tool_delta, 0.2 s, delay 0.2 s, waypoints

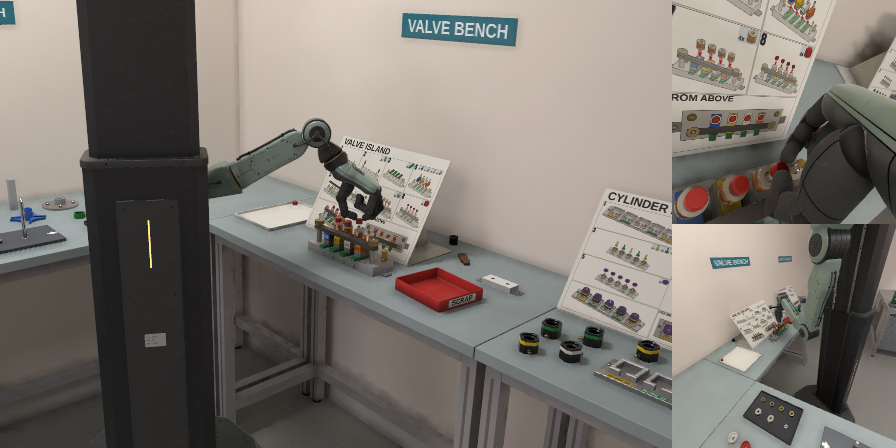R 79 553 1723, -2 100 -1, 100 2 -5, 4, tips 22 39 129, 24 69 131, 8 54 76, -13 51 67. Base. Camera 666, 1 31 95, 100 -3 0

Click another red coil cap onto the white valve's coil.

R500499507498500500496t501507497i501494497m500499502r500500501
